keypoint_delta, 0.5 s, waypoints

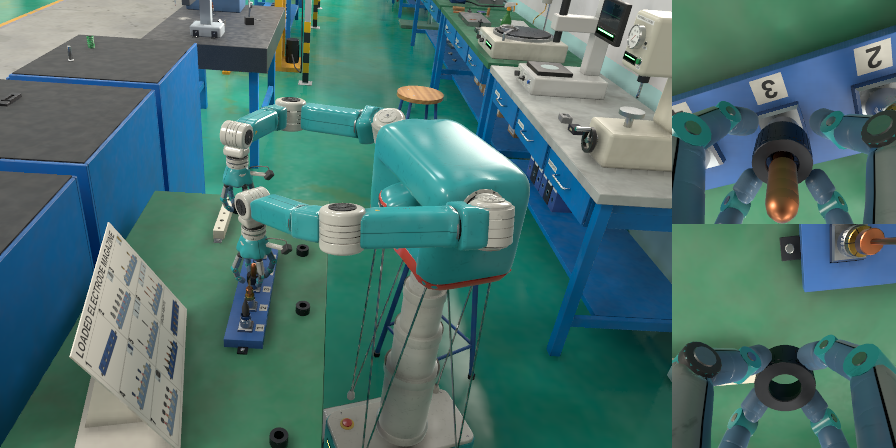R -223 794 1410, 0 100 -1, -78 0 -63, 28, tips 0 -20 122, 21 0 122, 0 22 122, -21 0 122. L -152 871 1186, 0 100 1, 46 1 -89, 47, tips 0 30 123, 30 0 123, 0 -30 123, -30 0 122. Base. Camera 936, 3 51 86, 100 -7 0

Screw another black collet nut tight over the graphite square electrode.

R500500500488499491511499509t500526483i465499476m500464474r534499477 L499501500493499515509499485t500493500i492500500m500506500r506500500 B500500500
